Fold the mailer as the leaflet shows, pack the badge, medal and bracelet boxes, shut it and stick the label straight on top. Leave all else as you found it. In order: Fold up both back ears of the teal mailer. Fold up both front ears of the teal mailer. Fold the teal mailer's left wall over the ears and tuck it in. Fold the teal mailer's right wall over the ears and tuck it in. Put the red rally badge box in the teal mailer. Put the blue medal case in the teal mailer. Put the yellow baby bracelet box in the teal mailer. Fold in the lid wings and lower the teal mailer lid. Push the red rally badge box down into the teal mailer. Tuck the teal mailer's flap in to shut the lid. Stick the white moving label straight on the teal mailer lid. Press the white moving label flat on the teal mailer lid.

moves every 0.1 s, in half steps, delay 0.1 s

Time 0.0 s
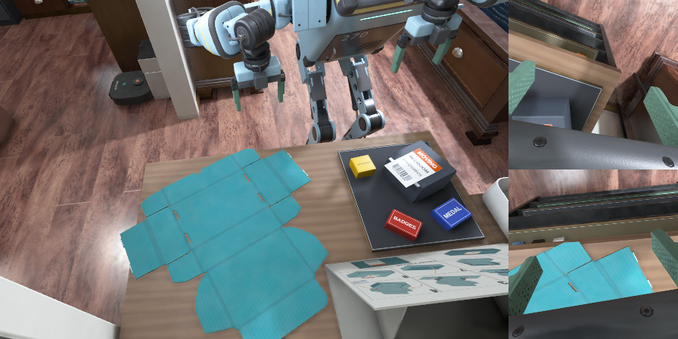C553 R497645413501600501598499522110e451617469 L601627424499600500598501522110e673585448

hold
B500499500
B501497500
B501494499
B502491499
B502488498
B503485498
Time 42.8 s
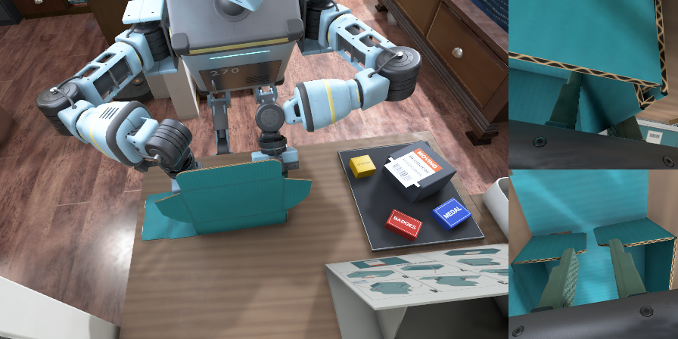C553 R454662350500600506480495598032e386614382 L508670350510581442599497512017e577614398

R499514499
hold
hold
hold
hold
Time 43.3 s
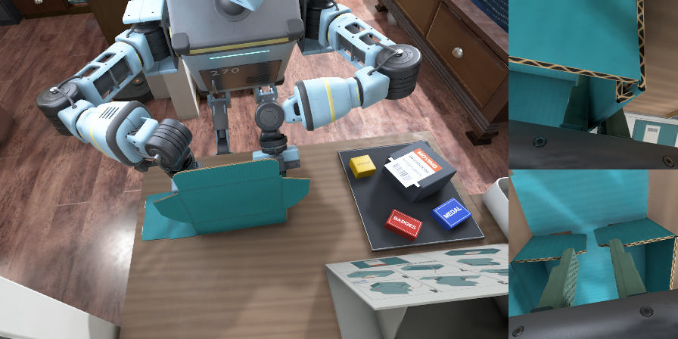C553 R454662350500600505480495598032e386614382 L509669350510581442599496511009e577613398

hold
L499518499502498496506
L499532499
L500538500
L500544500503498494506
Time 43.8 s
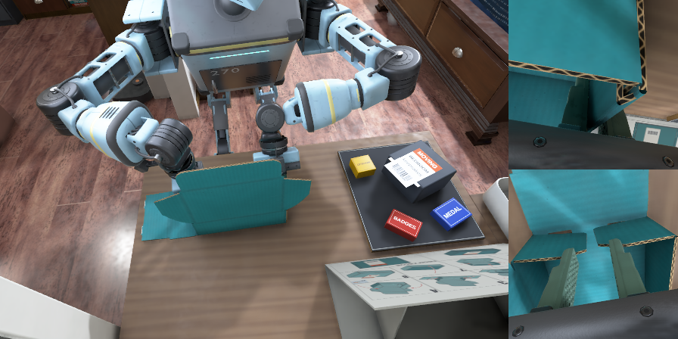C553 R454662350500600505480495598032e386614382 L509671350510580441599496512011e577614398

L500548500
L499544499502500496506
hold
hold
L499534496497500497500
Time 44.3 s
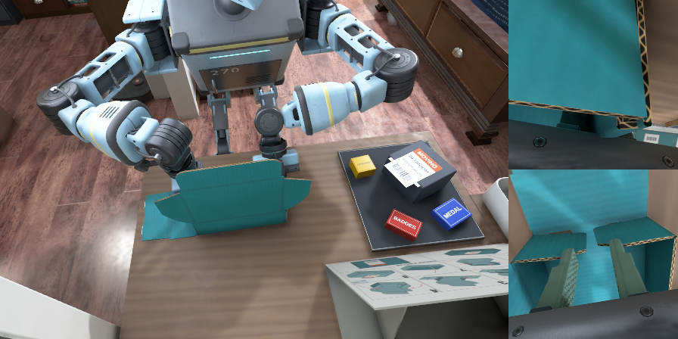C553 R454662350500600505480495598033e386614382 L509673350511582443599495512012e577615398

hold
L499534496
L499532496496500496490
L499522496
L500512497
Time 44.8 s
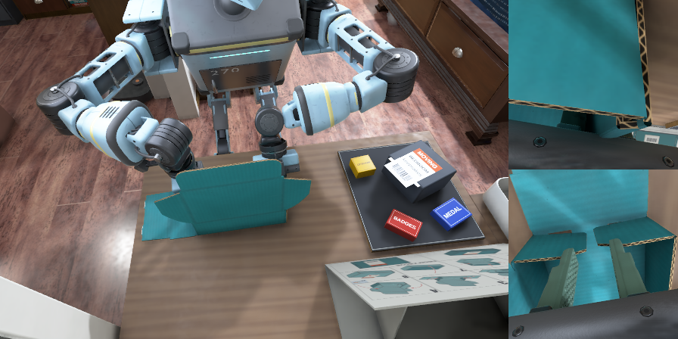C553 R454662350500600505480495598033e386614382 L509674350510582444599496512011e577615398

L502508496
hold
L502516496
L500524497
L502530496
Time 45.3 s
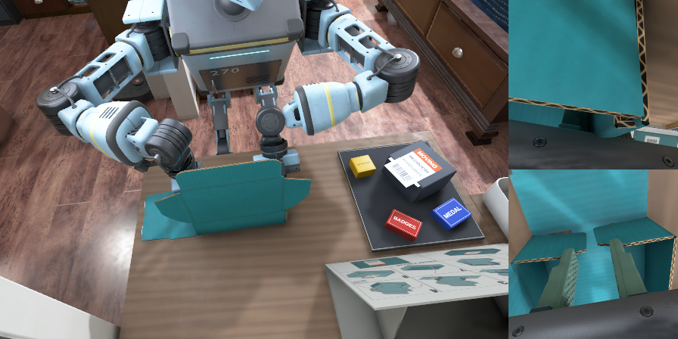C553 R454662350500600505480495598033e386614382 L509674350510582444599497512010e577615398

L502536496
hold
hold
L506536497496500481510
L511536498498500469524
L514532498499498463500
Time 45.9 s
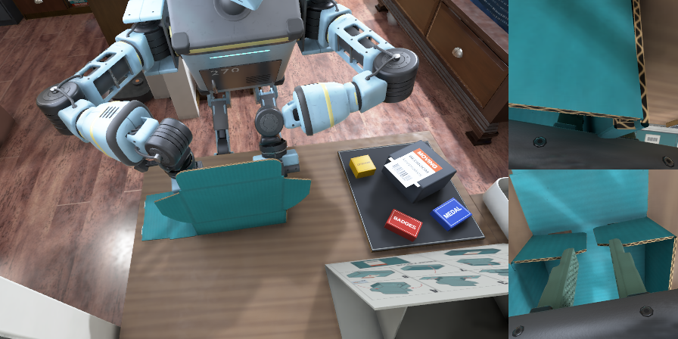C553 R454662350500600505480495598032e386614382 L510674351516582445599488511030e575614397

L513530496497498467500
L510532496495498477500
hold
hold
L509534498496496493500
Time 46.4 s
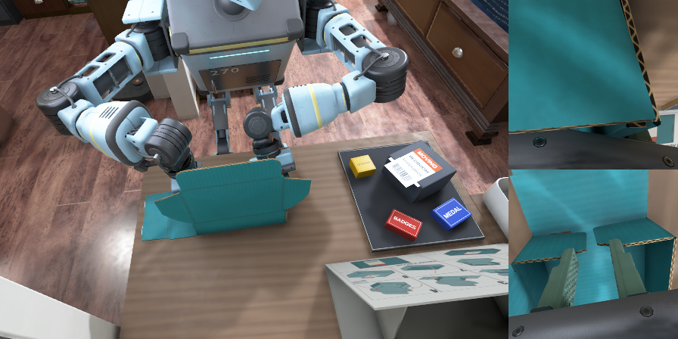C553 R454662350500600505480495598032e386614382 L510673351525580445597476510035e570613395

hold
L509530498496496496503
L503512497495496507500
L497492497495496521500e528496510
L492470497499498531500
L492454500506498533500
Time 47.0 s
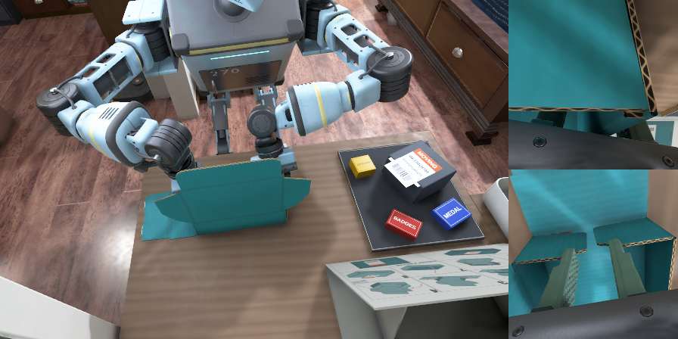C553 R454662350500600506480495598032e386614382 L510672351518582445598486512038e572613396

L493468501505500520500
L496490498501500507500
hold
hold
R499472499 L498470504513500502500
